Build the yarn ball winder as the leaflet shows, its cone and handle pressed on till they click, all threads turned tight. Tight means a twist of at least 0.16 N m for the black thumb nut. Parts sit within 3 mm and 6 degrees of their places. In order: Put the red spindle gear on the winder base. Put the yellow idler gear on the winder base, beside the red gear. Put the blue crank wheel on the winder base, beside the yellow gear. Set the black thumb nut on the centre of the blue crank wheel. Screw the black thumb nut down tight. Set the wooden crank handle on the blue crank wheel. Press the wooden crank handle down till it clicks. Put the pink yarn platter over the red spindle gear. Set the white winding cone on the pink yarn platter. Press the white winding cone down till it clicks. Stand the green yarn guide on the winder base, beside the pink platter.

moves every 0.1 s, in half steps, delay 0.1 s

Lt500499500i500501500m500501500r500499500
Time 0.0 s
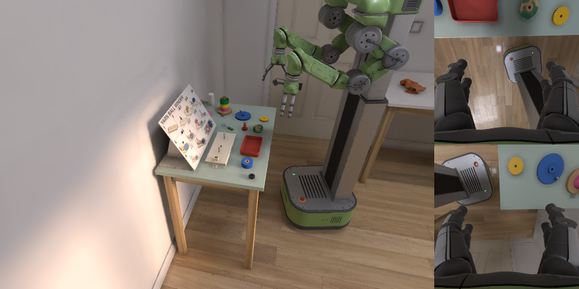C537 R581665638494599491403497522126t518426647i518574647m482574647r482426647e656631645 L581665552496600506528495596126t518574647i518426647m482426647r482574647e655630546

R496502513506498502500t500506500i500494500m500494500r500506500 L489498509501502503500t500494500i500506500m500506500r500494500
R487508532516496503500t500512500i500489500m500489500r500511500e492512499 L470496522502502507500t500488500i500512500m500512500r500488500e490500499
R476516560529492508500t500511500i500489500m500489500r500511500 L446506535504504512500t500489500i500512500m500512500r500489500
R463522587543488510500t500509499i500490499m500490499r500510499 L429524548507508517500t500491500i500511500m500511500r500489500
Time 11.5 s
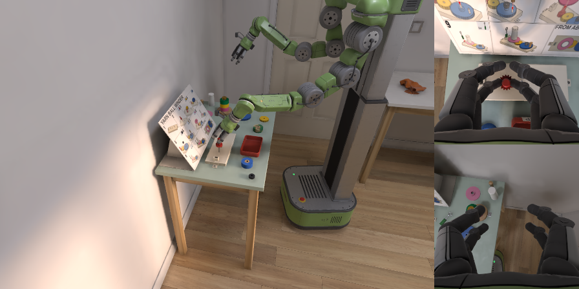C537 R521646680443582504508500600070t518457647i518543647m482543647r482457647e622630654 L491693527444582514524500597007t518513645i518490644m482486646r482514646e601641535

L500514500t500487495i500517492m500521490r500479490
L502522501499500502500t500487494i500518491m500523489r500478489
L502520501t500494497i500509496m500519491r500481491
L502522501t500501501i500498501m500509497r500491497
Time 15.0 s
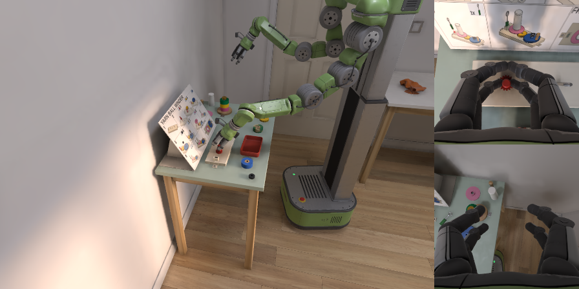C537 R521646680443582504508500600070t518457647i518543647m482543647r482457647e622630654 L490704527443581514524500597000t518508643i518495642m482487645r482513645e601643535

L502498501t500519504i500477505m500486502r500515502
Lm500485502r500516502
Lm500491501r500509501
L503490499t500502500m500497500r500503500
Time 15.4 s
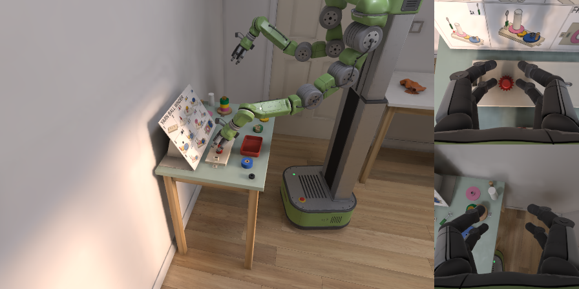C537 R521646680443582504508500600070t518457647i518543647m482543647r482457647e622630654 L490704527443581514524500597037t518527647i518474647m482473647r482527647e601643535

L503480499i500499500
L502472501
L502468501
L502474501
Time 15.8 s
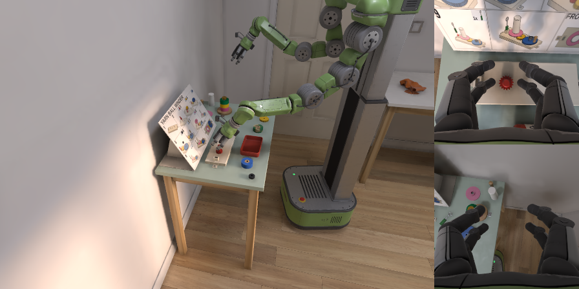C537 R521646680443582504508500600070t518457647i518543647m482543647r482457647e622630654 L491700527443581514524500597040t518528647i518472647m482472647r482528647e602642535

L503486499
hold
hold
L502498501
hold
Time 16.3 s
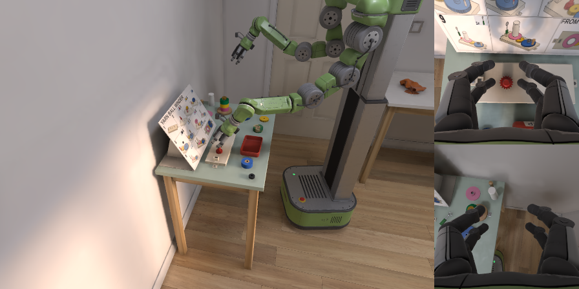C537 R521646680443582504508500600070t518457647i518543647m482543647r482457647e622630654 L491698527443581514524500597040t518528647i518472647m482472647r482528647e602642535

hold
hold
L503498499
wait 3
L522492524500504500500t500505500i500495500m500495500r500504500
L543486550500508500500t500511500i500489500m500490500r500510500
L563488576498512499500t500515500i500485500m500485500r500515500
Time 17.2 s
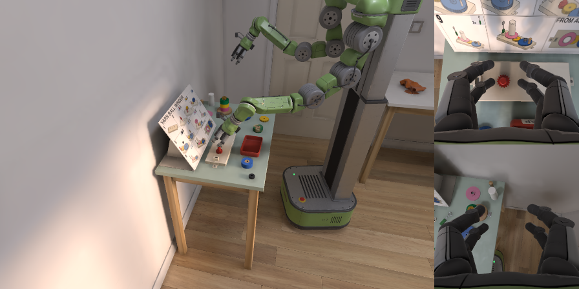C537 R521646680443582504508500600070t518457647i518543647m482543647r482457647e622630654 L493697530444581515526500597045t518531647i518470647m482470647r482530647e603642536

L577490593499516497500t500517500i500482500m500483500r500518500e567532533
L582498601501520498500t500517500i500482500m500482500r500518500
L584504603501522498500t500517500i500481500m500482500r500518500
L582508603501524498500t500513500i500486500m500486500r500514500
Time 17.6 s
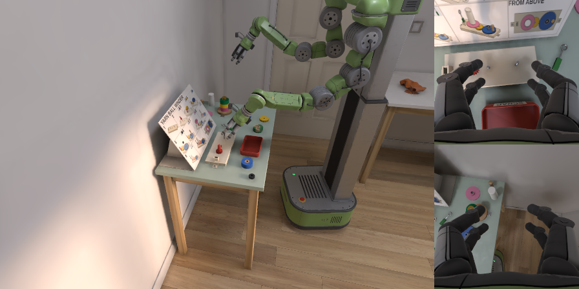C537 R521646680443582504508500600070t518457647i518543647m482543647r482457647e622630654 L509695550446582520537501593087t518552647i518449647m482449647r482551647e618649543

L582512601499524496500i500492499
L582514601499526496500
L584516602501526496500
L584518603501524498500
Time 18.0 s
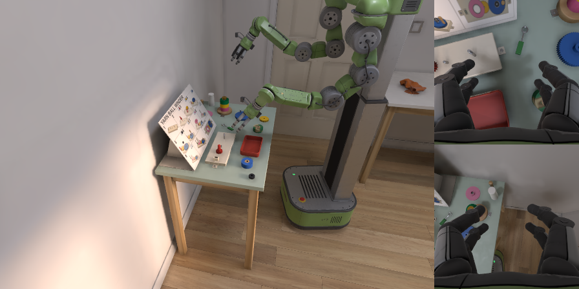C537 R521646680443582504508500600070t518457647i518543647m482543647r482457647e622630654 L527698571452583528553501585107t518562647i518438647m482439647r482562647e632652547

L582520603501524498500
L582522601501524498500
L582522601501524498500
L583524599499522497500
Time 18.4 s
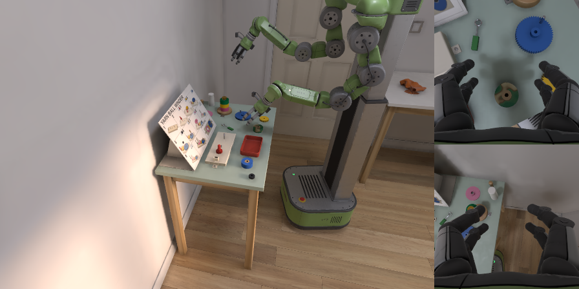C537 R521646680443582504508500600070t518457647i518543647m482543647r482457647e622630654 L544702592458584535566501575108t518562647i518438646m482438647r482562647e643653547

L577522597501520498500
L568520581501516496500
L553516562501512498500
L531510533
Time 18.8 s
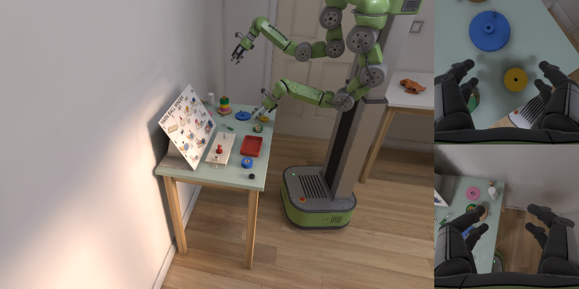C537 R521646680443582504508500600070t518457647i518543647m482543647r482457647e622630654 L560707611464585539575501566108t518562647i518438646m482438647r482562647e648653546

L511504512
hold
hold
hold
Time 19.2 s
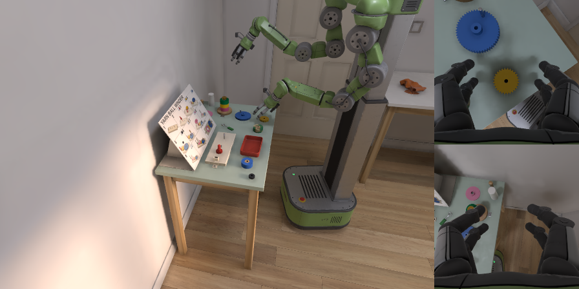C537 R521646680443582504508500600070t518457647i518543647m482543647r482457647e622630654 L562708614465585540576501565108t518562647i518438646m482438647r482562647e648654546

L503498499
L503504499t500494500i500506501m500504500r500496500
L502514501503500499500t500488499i500512500m500510499r500490499
L500522500i500512500m500511499r500489499
L501524498t500493500i500511500m500511500r500489500
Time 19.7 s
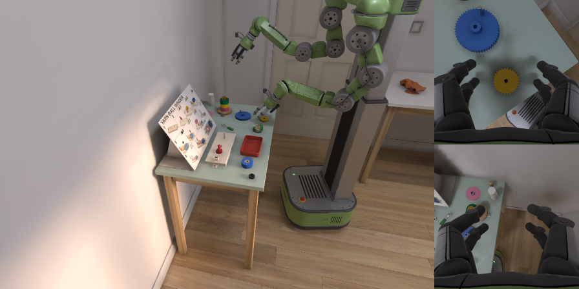C537 R521646680443582504508500600070t518457647i518543647m482543647r482457647e622630654 L562709614465585540576500565097t518556647i518444647m482443647r482558647e648654546

L503524499t500496500i500512500m500513500r500488500
L503518499t500496500i500512500m500513500r500487500
L503510499t500494500i500512500m500512500r500488500
L503504499t500492500i500512500m500512500r500488500
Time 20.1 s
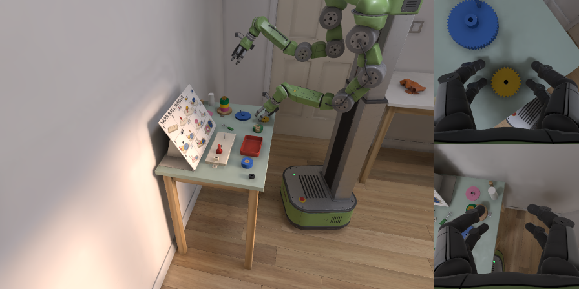C537 R521646680443582504508500600070t518457647i518543647m482543647r482457647e622630654 L562714614466585541576500565076t518549646i518456647m482456646r482545647e648655546

Lt500492500i500505500m500505500r500494500
Lt500490500i500505500m500505500r500495500
Lt500492500i500501500m500501500r500499500
Lt500498500i500507499m500507499r500493499
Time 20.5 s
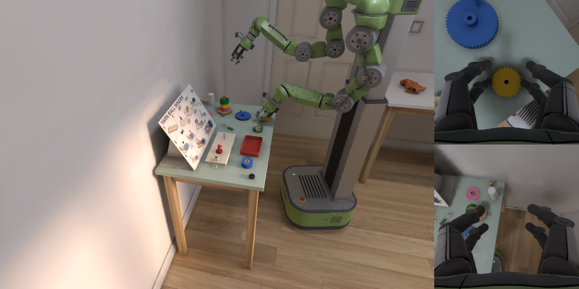C537 R521646680443582504508500600070t518457647i518543647m482543647r482457647e622630654 L562715614466585541576500565054t518538646i518468647m482466647r482534647e648655546

Lt500495498i500515496m500516496r500484496
Lt500489497i500523493m500525493r500475493
Lt500488497i500520493m500526492r500474492
Li500511497m500525493r500475493
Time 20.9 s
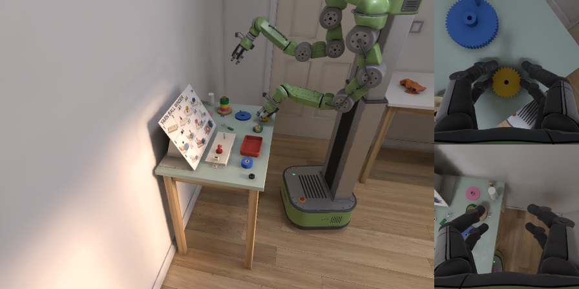C537 R521646680443582504508500600070t518457647i518543647m482543647r482457647e622630654 L562715614466585541576500565038t518532645i518478644m482468646r482532646e648655546

L499486496t500505503i500481506m500502501r500498501
L496466492r500497501
L483452473500502500500i500482505
L465452446500504500500i500493501m500505500r500495500
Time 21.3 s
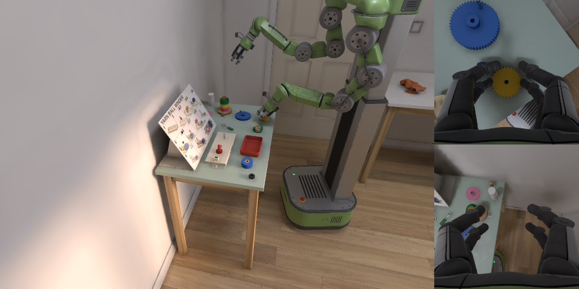C537 R521646680443582504508500600070t518457647i518543647m482543647r482457647e622630654 L562712613466585541576500565034t518528646i518477646m482467647r482533647e648654546

L449458424500504500500m500506499r500494499
L443464416500506500500
L440466413500506500500m500507499r500493499
L440470413498506499500
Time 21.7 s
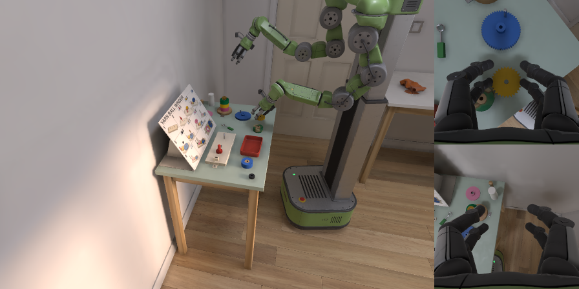C537 R521646680443582504508500600070t518457647i518543647m482543647r482457647e622630654 L552703599467585542578499562043t518529647i518471647m482467647r482533647e645653547

L443474412498506499500m500508498r500492498
L443478412499506502500r500491498
L441480411499504502500m500509498
L439480410498504499500r500491498
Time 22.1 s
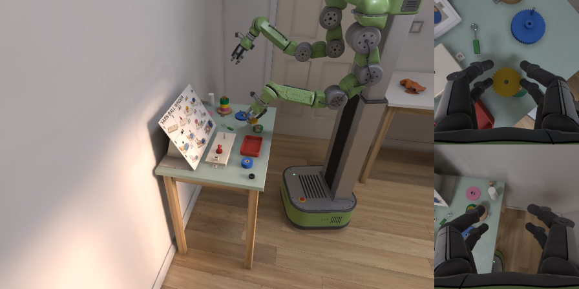C537 R521646680443582504508500600070t518457647i518543647m482543647r482457647e622630654 L541698583469585544581499559043t518529647i518471647m482468647r482532647e635651547

L441482411498506499500m500510498r500490498
L441484411500506500500m500511498
L441488411500504500500r500489498
L441492411497504501500m500512498
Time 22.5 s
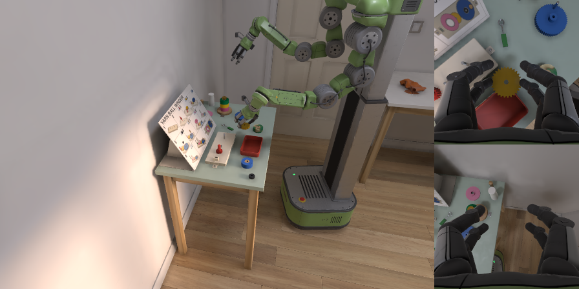C537 R521646680443582504508500600070t518457647i518543647m482543647r482457647e622630654 L526694562472584545584499555043t518529647i518471647m482468647r482532647e620647543

L449498420497504501500m500512497r500488497
L460502436m500513497
L476502458499502502500
L491500482m500514497r500487497
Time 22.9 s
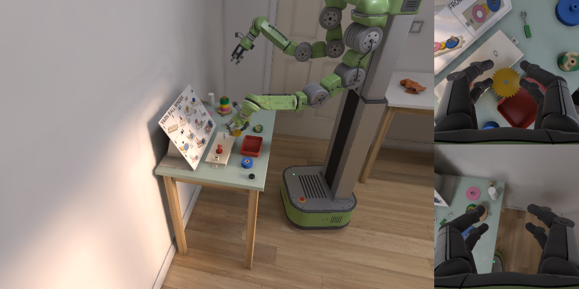C537 R521646680443582504508500600070t518457647i518543647m482543647r482457647e622630654 L514694546473585546585499552043t518529647i518470647m482468647r482532647e606641535

Le492508497
Lr500486497
Lm500515497
Lr500485497
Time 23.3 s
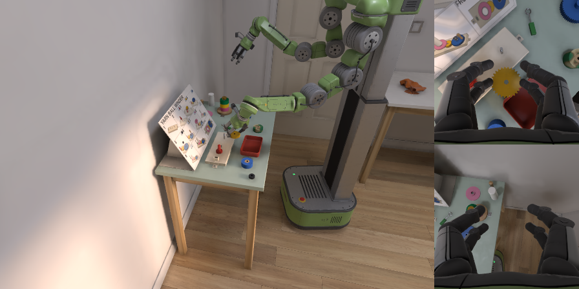C537 R521646680443582504508500600070t518457647i518543647m482543647r482457647e622630654 L513694543473584546586500551043t518529647i518470647m482468647r482532647e605641534

Lm500516496
Lr500484497
L502500501m500517496
Lr500483496
Lm500517496
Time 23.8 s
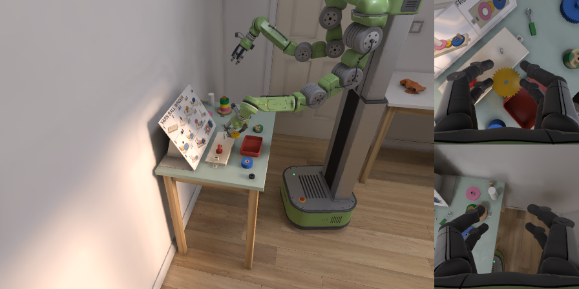C537 R521646680443582504508500600070t518457647i518543647m482543647r482457647e622630654 L513694543472584546586500552043t518529647i518470647m482468647r482532647e605641534

Lm500518496r500482496
hold
Lr500481496
Lm500519496 B500506495
Lr500481495 B501513489
Lm500520495r500480495 B501516487
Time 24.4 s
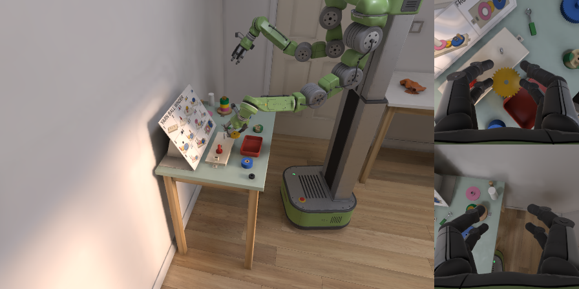C537 R521646680443582505508500600070t518457647i518543647m482543647r482457647e622630653 L512694544473585546586500551043t518529647i518470647m482468647r482532647e605641534

hold
L502500494
Lm500521495r500479495 B501500500
L503496511498500499500 B501501498
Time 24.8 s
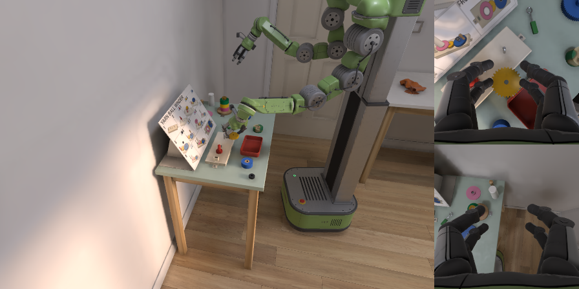C537 R523645677443582506510499599070t518457647i518543647m482543647r482457647e623630650 L511694541474584547587499549043t518529647i518470647m482468647r482532647e603641531

L502496507r500478494 B500502498
Lm500522494 B500503498
B500504497
Lr500477494 B500504496
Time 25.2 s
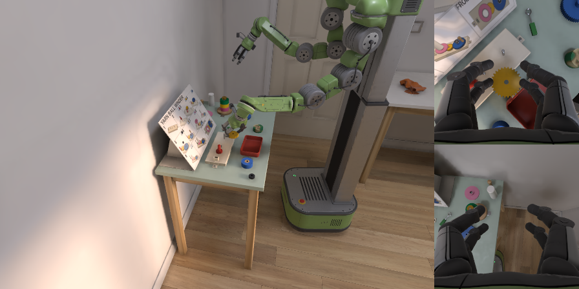C537 R523646680443582506511500599070t518457647i518543647m482543647r482457647e623630650 L511694544474585546587500549043t518529647i518470647m482468647r482532647e602641531

Lm500523494 B500505496
Lr500476493 B501506496
B501506495
Lm500524493 B501506495
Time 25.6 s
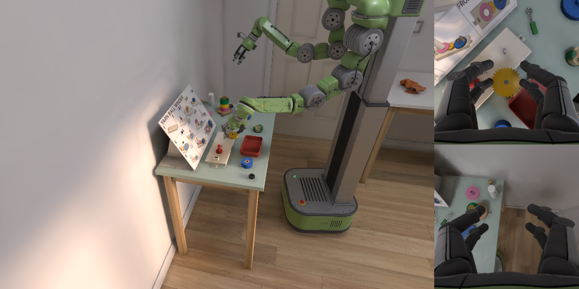C537 R524646678443582507512500599070t518457647i518543647m482543647r482457647e624630648 L510694542475585547588500548043t518529647i518470647m482468647r482532647e601641529

Lr500476493 B500507494
Lr500475493 B500508494
Lm500525493 B500508493
L503498499 B501508493
